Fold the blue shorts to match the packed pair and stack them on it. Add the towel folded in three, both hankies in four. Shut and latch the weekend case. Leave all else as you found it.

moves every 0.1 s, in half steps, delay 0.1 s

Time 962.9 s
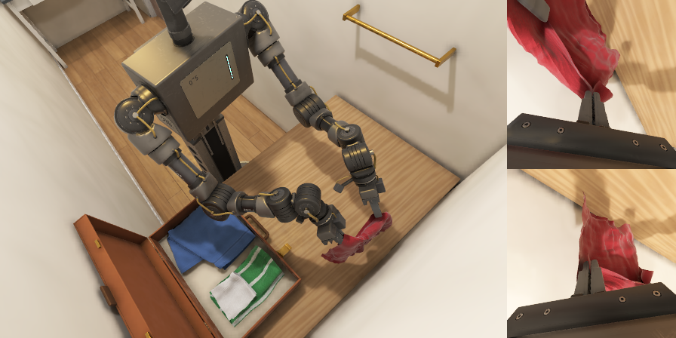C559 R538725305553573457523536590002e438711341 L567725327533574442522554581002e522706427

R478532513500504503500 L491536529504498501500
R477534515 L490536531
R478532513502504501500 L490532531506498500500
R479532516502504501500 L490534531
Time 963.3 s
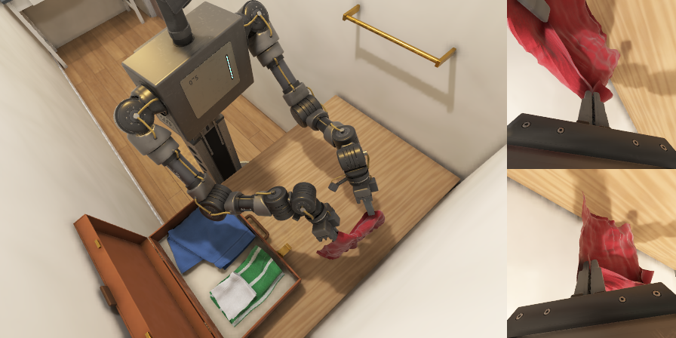C559 R535731309552574458523535591002e434715343 L564731332532575443521553582002e520711431

R479532516500504503500 L491534532504498501500e498520527
R479532516500502503500 L491536532504498501500
R479532516502502504500 L491534532504500501500
R479532516 L490534531506500502500
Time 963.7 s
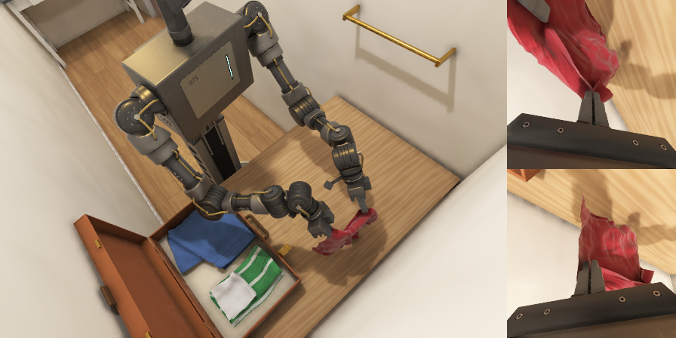C559 R532738314552575460522534591002e431718344 L561738336531577444520552583002e518715435

R479532516503504503500 L490532531
R477532515 L488534532506498500500
R477532517503502503500 L490534533506498500500
R479532519 L490532533504498501500
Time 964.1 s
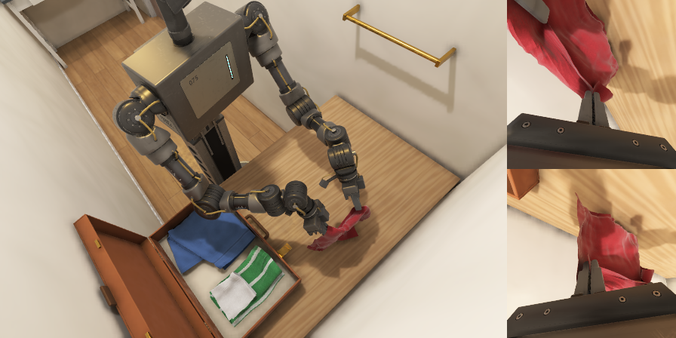C559 R529744318551577462522532592002e427721347 L557744341530578445520551584002e515719440

R479530519502502501500 L490532533506498502500
R477530517503504503500 L490532533
R477530517 L488532532507498501500
R477530517502502504500 L487532534507498501500
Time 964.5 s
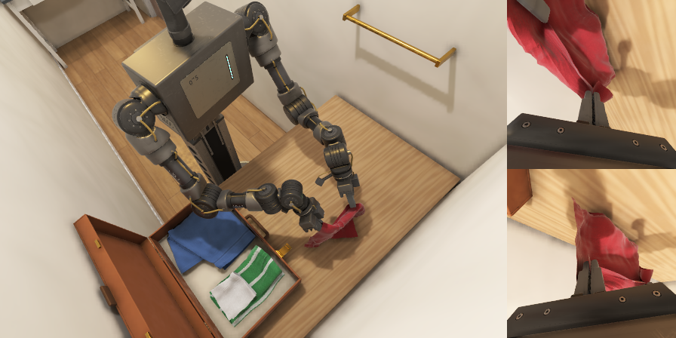C559 R527750323551578464521530593002e423724349 L555749346529580447519550585002e513723444

R476530519502502504500 L489532535506498502500
R478530520505502504500 L487530536506500502500
R478530520505502504500 L489530535506500502500
R477526517 L490526533507498501500
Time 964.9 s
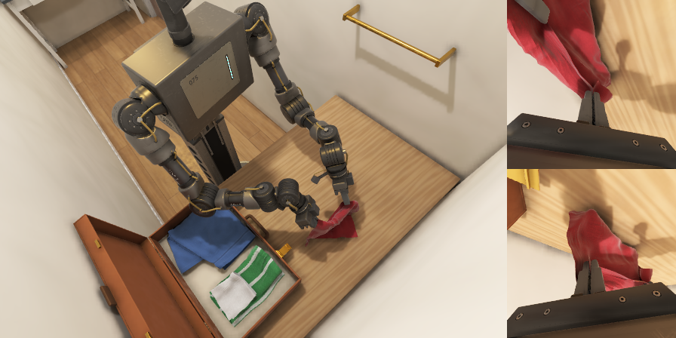C559 R523756329550580467520527594002e420727351 L551756352527582449518548586002e510726449

R480522514502502504500 L493524530507498501500
R482518509 L495518525
R486512504 L497514521504498501500
R490506499499504502500 L501508514
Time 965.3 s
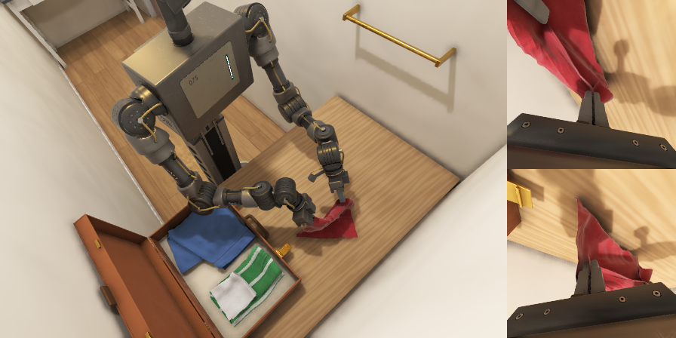C559 R521760332549582469519525595002e417728353 L548760356526583451518546587002e507728452

hold
hold
hold
hold
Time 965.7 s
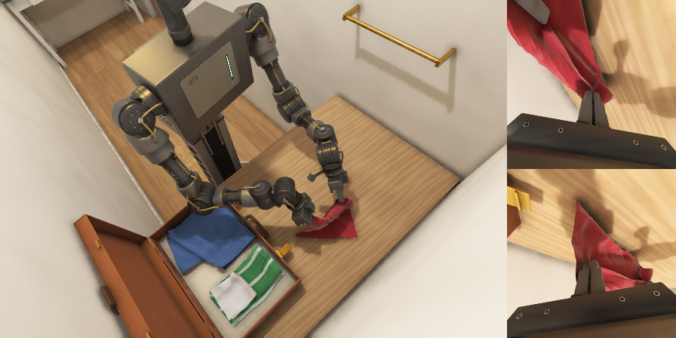C559 R520761333549582469519525595002e417729353 L548760356525584451517546587002e507729452

R493504496500504503500 L505504510504500498500
R492508501 L502508513504502498500
R489514507503504503500 L500514516504504498500
R487518510503504503500 L496518517504506498500
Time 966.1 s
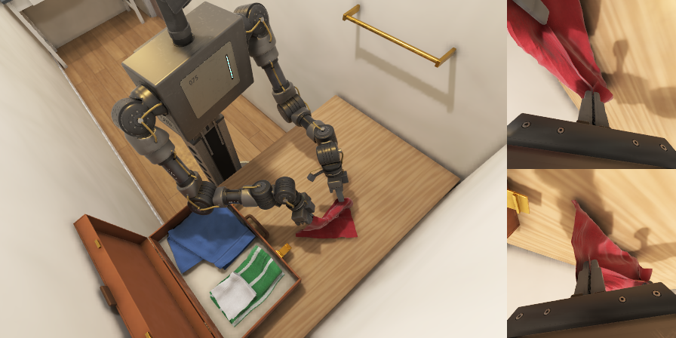C559 R520762334548582469519524595002e417729354 L548761357525584452518545587002e506729453

R484522515505506504500 L492520519504510498500e504504520
R484524518505506504500 L489522522505510497500e503506521
R482524521505504504500 L489522522505512497500e499506520
R481524523505504504500 L488522524504510498500e494508516
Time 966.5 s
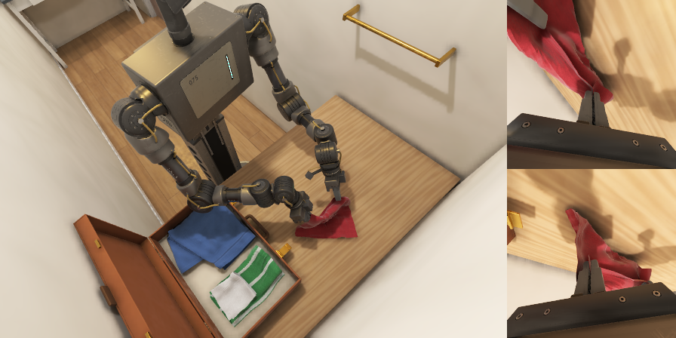C559 R518766338546584472521521596002e416730356 L545765360523585452524543587002e507730455

R481522523505504504500 L486518522504510498500
R482522524505504504500 L486518522506512500500
R481520526506508505500 L486516522507516498500
R478518526509510508500 L485514521507520498500
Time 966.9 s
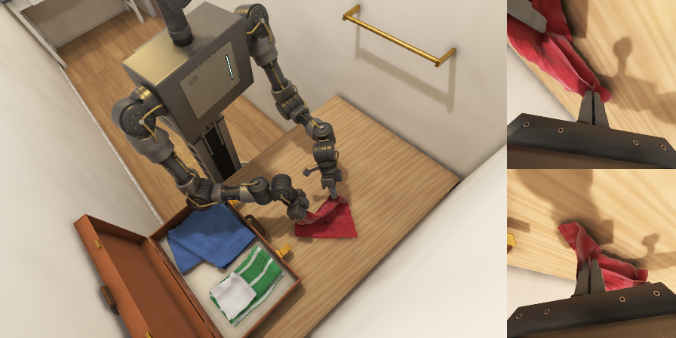C559 R515771343543586474522518596002e414732359 L543769364519586452532541586002e505731459

R478518526509512511500 L483512523505524497500
R477516527509512511500 L482512524504524498500
R477516527508512512500 L482510527504524498500
R475516529509512511500 L482510524507524498500
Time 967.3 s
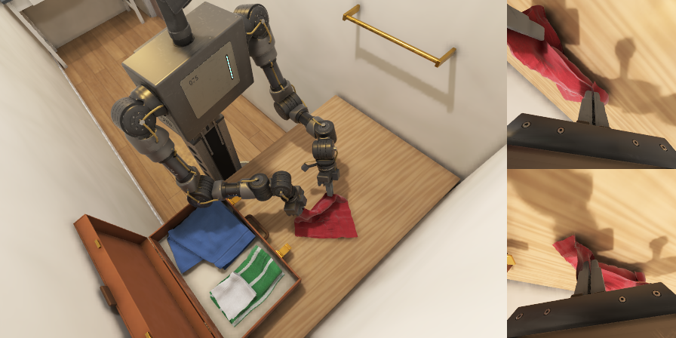C559 R511774349536590477528513595002e413733363 L539772368513587452545538581002e503732460

R474514528508512509500 L482508524507524498500
R474512528508512509500 L482506524507524495500
R474510528509512508500 L481506526507522495500
R472512526508512506500 L481504526508520494500
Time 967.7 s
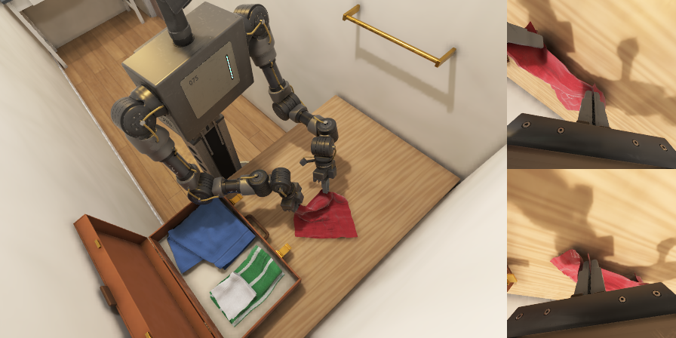C559 R506777355529594480534509594002e413734366 L535773372507588453558534574002e502733460

R472510526508512506500 L481504526510520495500
R471510525508510506500 L479504524508520494500
R473508522506510505500 L481504523507518495500
R476506519506510505500 L483504523507516495500
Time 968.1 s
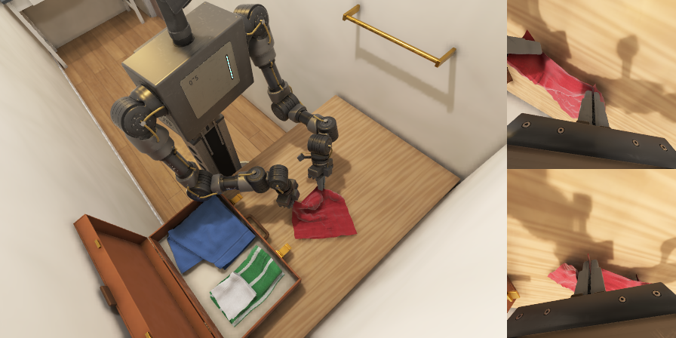C559 R502778360525596484540505592002e411735370 L531774376504590457569529567002e500733460

R480504514 L489500517505512497500
R485504511503506503500 L492500512505510497500
R489504504500504503500 L498500509
hold
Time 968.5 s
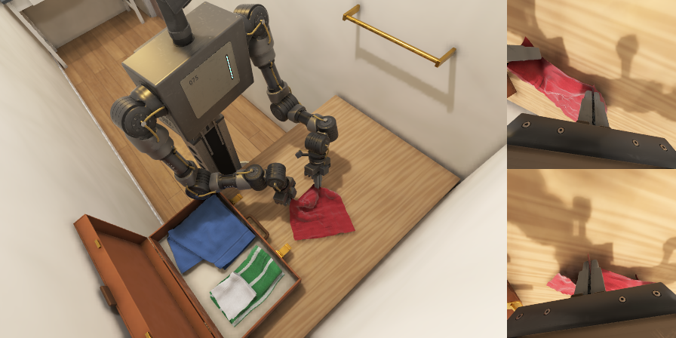C559 R499779364523596486543502590002e409736372 L528774379502591459574526562002e499733459

hold
hold
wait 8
Re511496493
Re518494491
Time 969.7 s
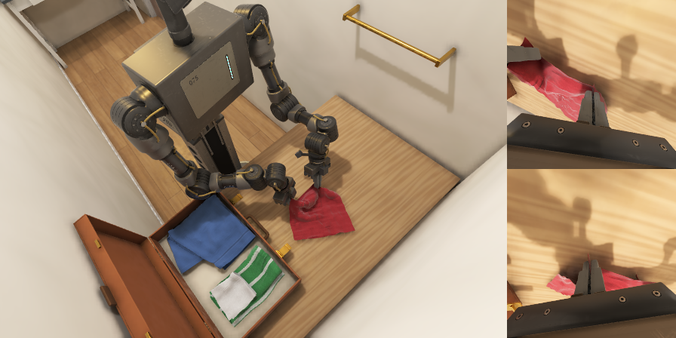C559 R499779364523596486543502590002e409736373 L528774379502591459574526562002e499733459

Re520492488
Re521490481
Re528488482
R495502496e537484479
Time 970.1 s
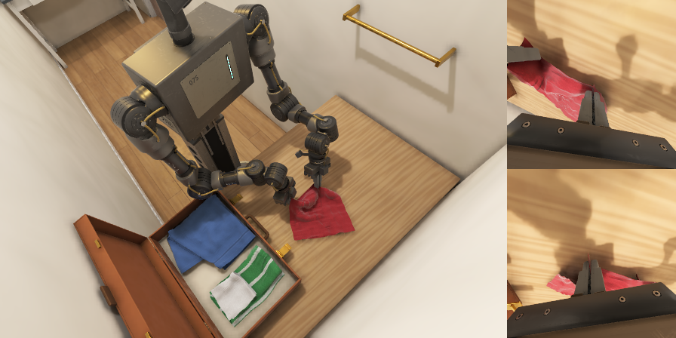C559 R499779364523596486543503590002e410736373 L528774379502591459574526562002e499733459

Re546480474
R497502497e556478469
R500500503503502500500e492502504 L506496505503502497500
R505500507507504498500e558476475 L509494505502502494500e520492507
R510498513511506496500e529496546 L515488504503504490500e563484525
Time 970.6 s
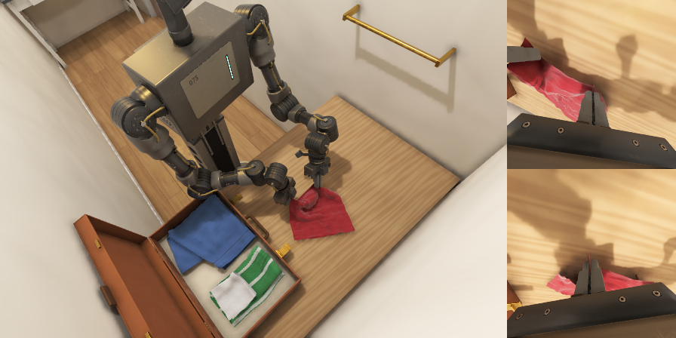C559 R499779364523596487544502590002e410736373 L528774379502591459575526561002e499733458

R513496524516506493500e510498556 L517490514506506490500e600468543
R519494537519508490500e489498553 L520488522508506491500e604458538
R522498532518508489500e541482448 L516496527509508489500e583466529
R524496536522508487500e556478434 L517492520509508487500e565468516
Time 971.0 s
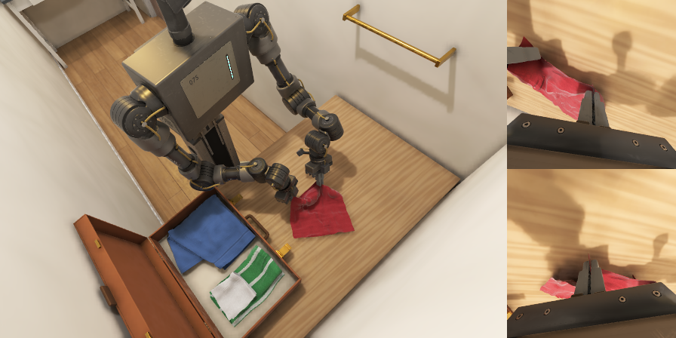C559 R502779368526596495547492588002e412736382 L531772382507592462578519560002e515729464

R520498541530508486500e557478439 L521496518509508487500e558468512
R515502557540506487500e547482466 L524498521510508488500e558464510
R512502566543506489500e537486490 L526498525512508489500e559460508
R521500562539504491500e528488501 L529498527512508489500e559456505
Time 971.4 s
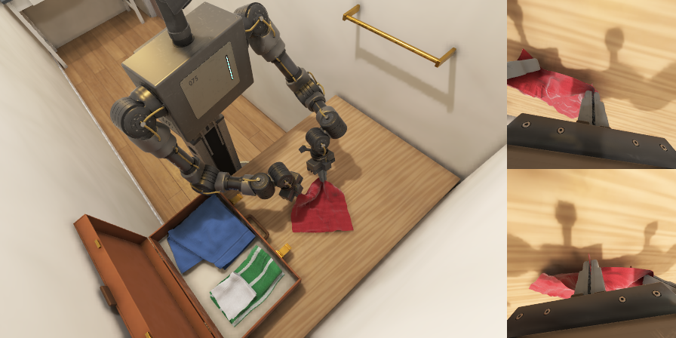C559 R509778373535594503549479584002e417734375 L535771385514593467582508557002e527722467

R528500550531504492500e523492498 L531500529512508489500e556458505
R530500542529502491500e517494496 L529500525513510490500e550458500
R523500535526502491500e508496494 L524500521512510492500e544460495
R511502525521502494500e499498492 L514504514511506493500e530468489
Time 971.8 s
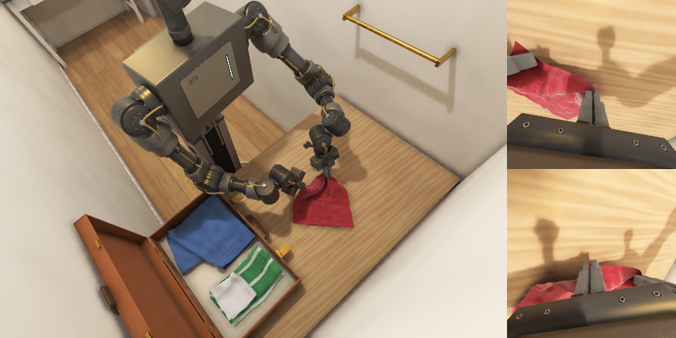C559 R514778383540588523550457576002e422732375 L541771391519595474585497552002e538714468

R497506513513502498500e492502488 L502510510510504495500e518480489
R483512504e487504491 L487522502507502498500e506490487
R476516498500500503500 L480532496506502502500e503494487
R471516494 L474536494505500504500e503494487
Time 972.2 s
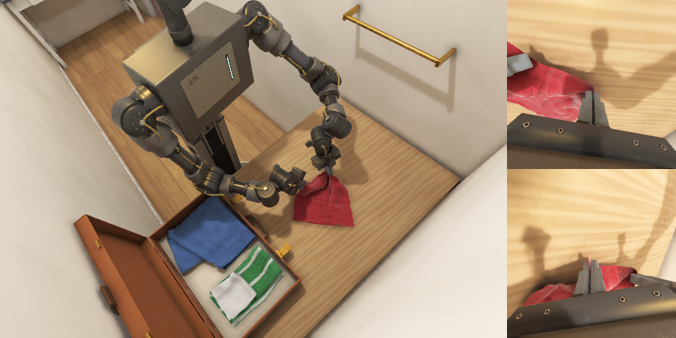C559 R514779387543585532549449570002e421732373 L542773393522595479587491549002e542709466

R471516491496500505500 L474532491503500505500e503492484
R469514490496500505500 L472528489502500507500e499498483
R467512490496500505500 L471524488504500508500
R468512488499500504500 L471520488502500507500
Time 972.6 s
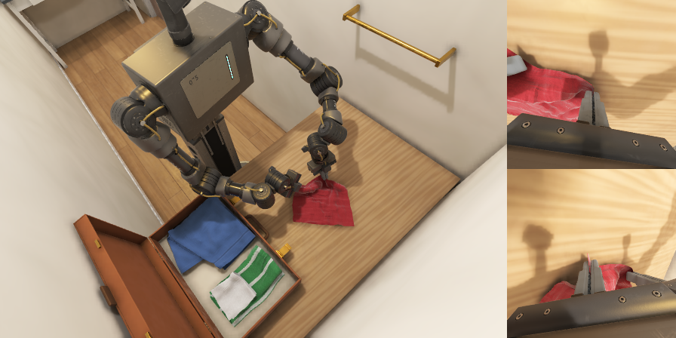C559 R508782385541586530551452571002e417734373 L537780391519597482587492548002e542708463

R472508489497500503500 L473514488503500505500
R479506490 L478512492502502504500
R484504494499500502500 L484506491502502504500
L491504498
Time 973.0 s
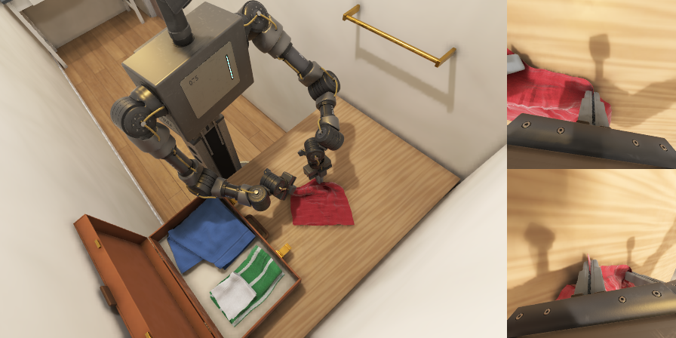C559 R503784383539588528552454572002e413735373 L532783389514598484588495548002e540710459

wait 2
L500500500
hold
R498496499500500500517
R497490497498500499500
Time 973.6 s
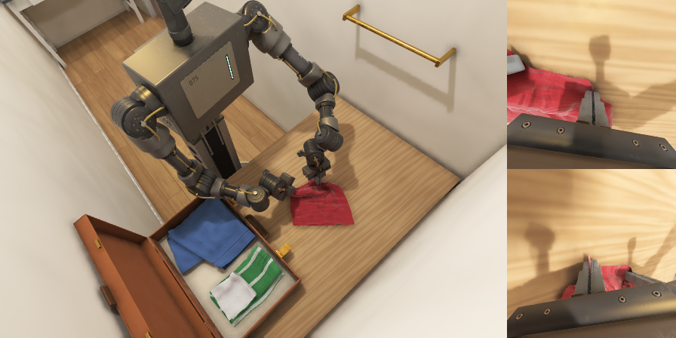C559 R502785383538588528552454572002e413735373 L531784389513598484588496548002e539710459

R494480498495498496529
R490474497492498494500
R484466491489498491512
R479462488487498491500
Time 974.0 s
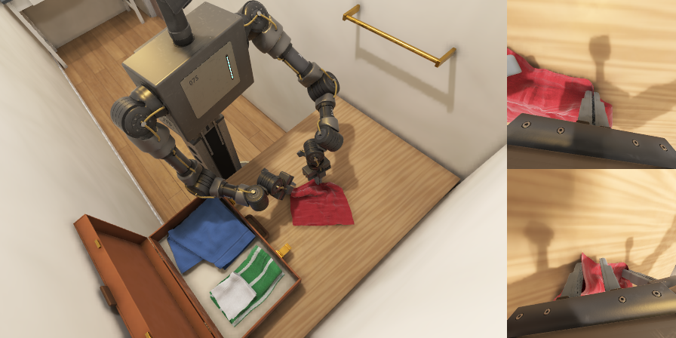C559 R500781382540588526550455574031e412735373 L531784389513598484588496548002e539710459

R475462484484496491504e477504493
R474464481482494493500e478500473
R475468474481492494500e485494453
R479472466480490496500e495484420
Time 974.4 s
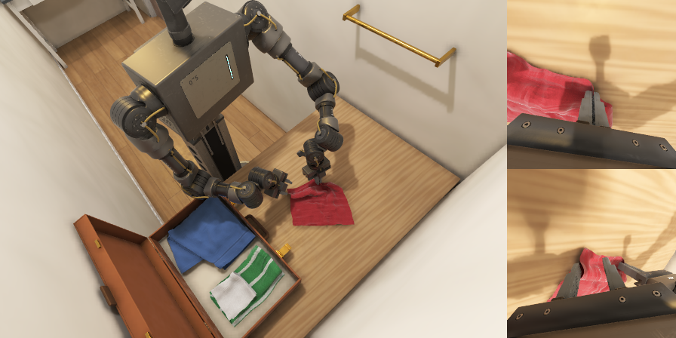C559 R496774379545588518546461580041e407736372 L531784389513598484588496548002e539710459

R480476459479490500504e501472388
R482478453479488500500e506460376
R482482448479488500500e504456390
R482488448479488500500e499464415
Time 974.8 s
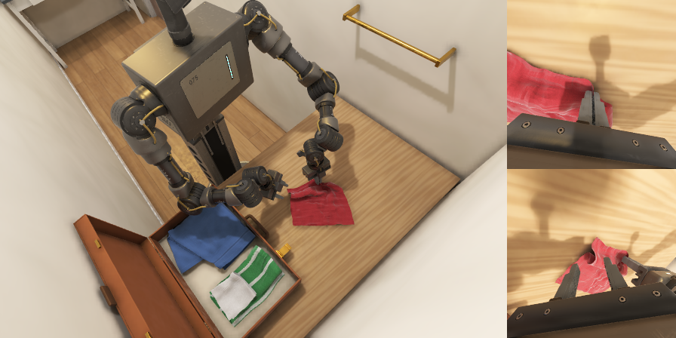C559 R492768372545589507540473588045e406731353 L531784389513598484588496548002e539710459

R483490449477488502500e503462426
R485494450478486505500e512454427
R486498451478486507500e521448426
R489500454479488509500e524448434
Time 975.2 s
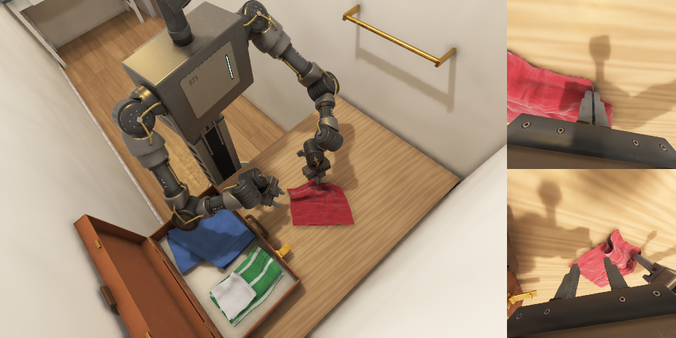C559 R488766362544590497532487594045e406723336 L531784389513598484588496548002e539710459

R490500463482490509500e523454448
R492500472486492507500e517466467
R494500482e510480479
R498500493496498502500e505492491
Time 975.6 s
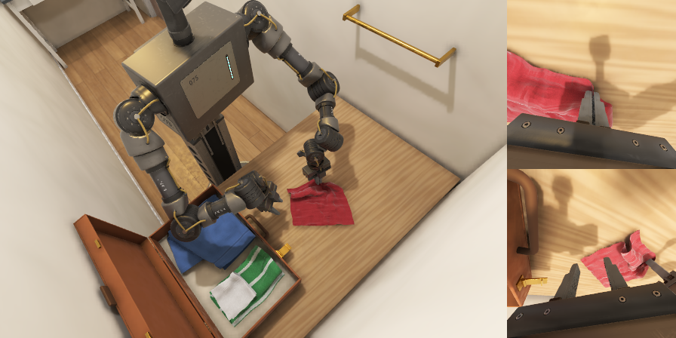C559 R486766354540591489525501597045e410714326 L531784388513598484588496548002e539710459

hold
hold
hold
R506498500503504500500
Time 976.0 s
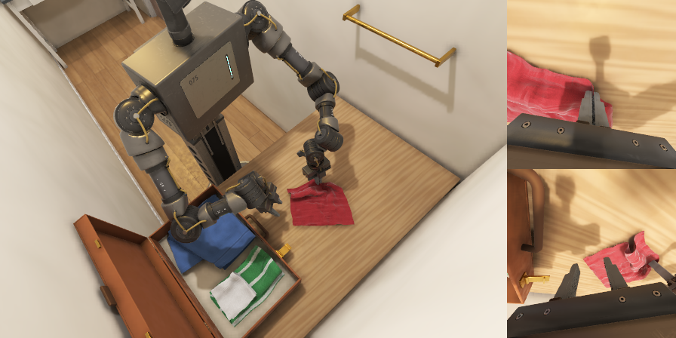C559 R486766353539591488524502597045e411713325 L531784389513598484588496548002e539710459

R511498496504510501500e515488492
R521498494507516501500e527476486
R529498491507520501500e536470483
R535498490510526501500e540470487
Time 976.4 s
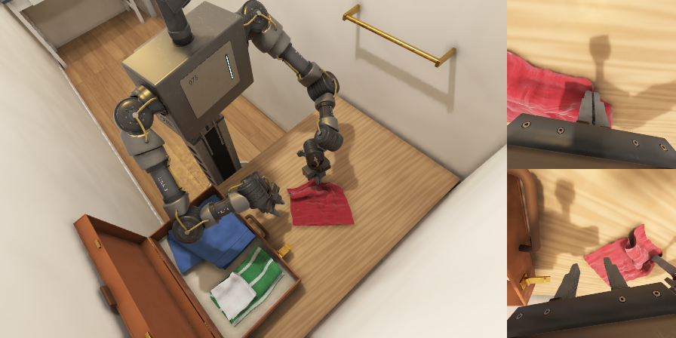C559 R488766352538592488532499595045e414711323 L531784389513598484588496548002e539710459

R537496487512530502500e543470489
R539494488513532500500e541478498
R540494490513532500500
R539498488512532502500
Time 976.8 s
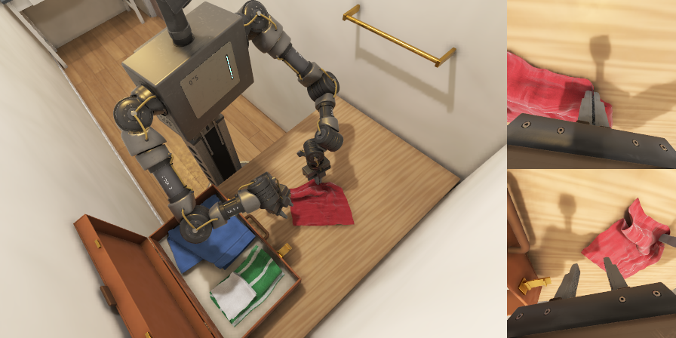C559 R496765350535593488550492586045e422706322 L531784389513598484588496548002e539710459

R540498490512532502500
R539498491513530500500
R538496493513530500500
R536498491512532502500
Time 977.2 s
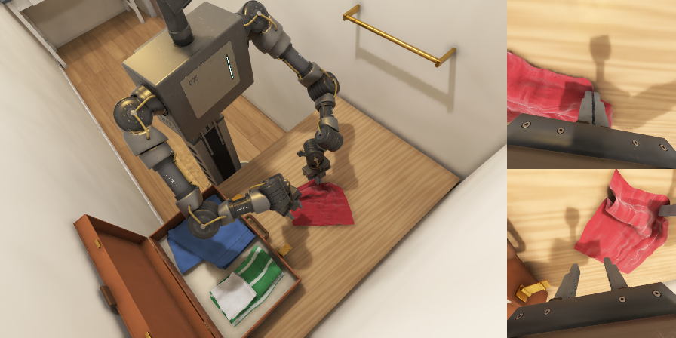C559 R504765347532594489568486572045e429704325 L531784389513598484588496548002e539710459

R536498494507532504500
R536500494508532506500
R536500494506532508500
R535500493505532510500
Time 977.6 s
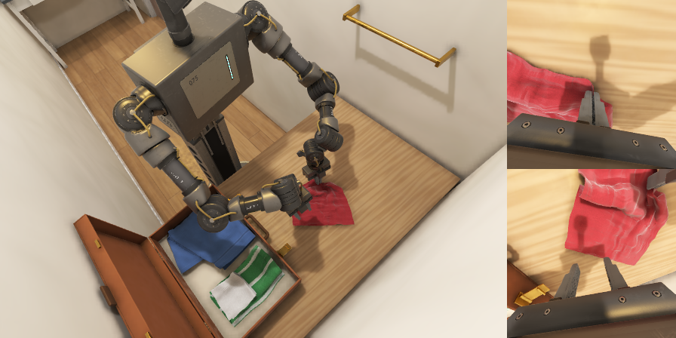C559 R511765346526596488582484554045e437702329 L531784389513598484588496548002e539710459

R534498494505530510500
R534498494505530510500
R534500497505532510500
R534498497505532510500
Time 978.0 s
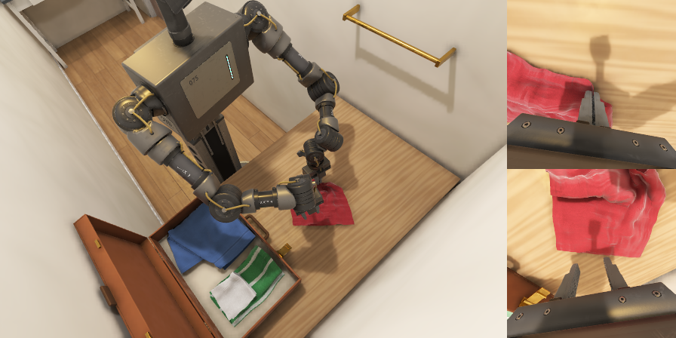C559 R518765345516598488593489535045e447697335 L531784389513598484588496548002e539710459

R534498497505532510500
R534498497505532510500
R534500497505530510500
R530500499505528510500e553454552
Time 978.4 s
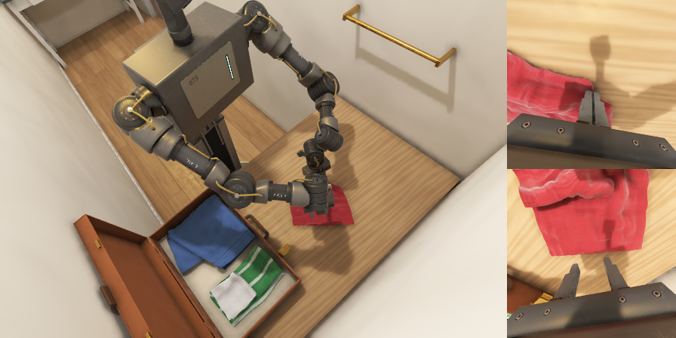C559 R525765344507599489599495513045e459690343 L531784389513598484588496548002e539710459

R526500501504526508500e545458552
R517500501502520507500e533466541
R513500500502512504500e524472528
R506500500502506501500e511486515
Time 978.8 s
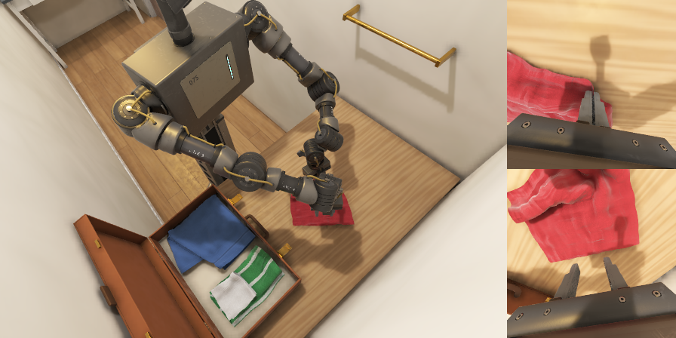C559 R530765344500600491600500497045e468681352 L531784389513598484588496548002e539710459

Re502498504
hold
hold
hold
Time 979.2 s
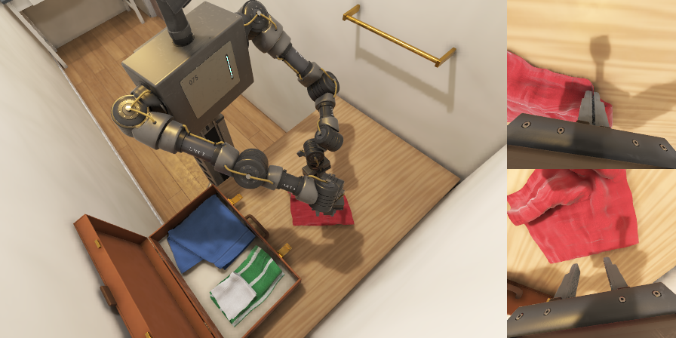C559 R530765344499600492600500495045e470679354 L531784389513598484588496548002e539710459

R500502500 L500498500
R500508500e502510501 Le503506497
R499518502e502520501 Le505514494
R500528500e500530500 Le506520492
R501534498e500534500 Le509522489
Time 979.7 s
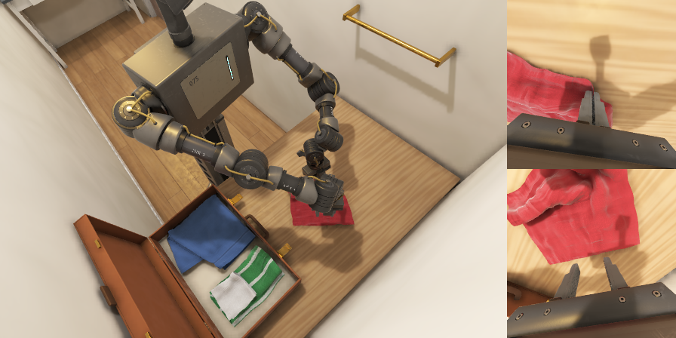C559 R530767344499600492600500495045e470681354 L531784389513598484588496548002e539711458

R500538500e500538500 Le517512486
R499538502e500540500 Le531498482
R500534500e500536500 Le535486480
R498528499e500530500 Le530486483
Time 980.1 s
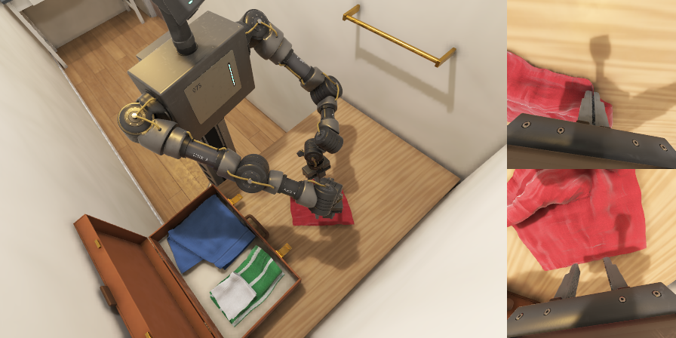C559 R530773344499600492600500495045e469688354 L531784389513598484588496548002e543714456

R500520500e500522500 L500500500e520490488
R500512500e502512501 Le511494493
Re502504501
R500500500
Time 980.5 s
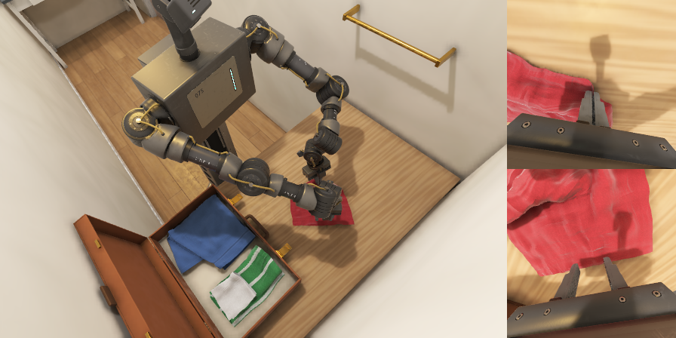C559 R530779344499600492600500495045e470693354 L531784388513598484588496548002e547712453

hold
hold
hold
R500502500e497506500
R500506500e496510499
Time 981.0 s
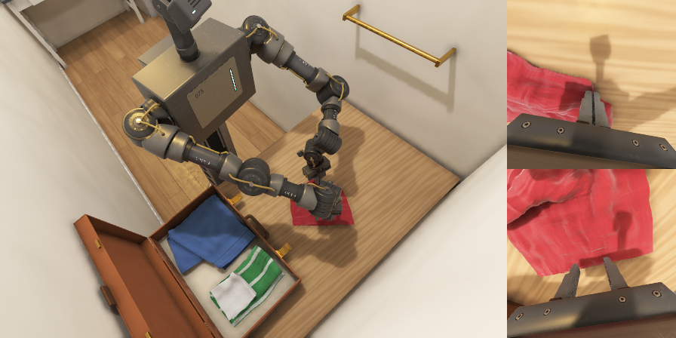C559 R530779344499600492600500495045e470693354 L531784388513598484588496548002e548712453

R498510499499500502500e493514499
R497514500497500500500
R497518500
R498518499e493518502
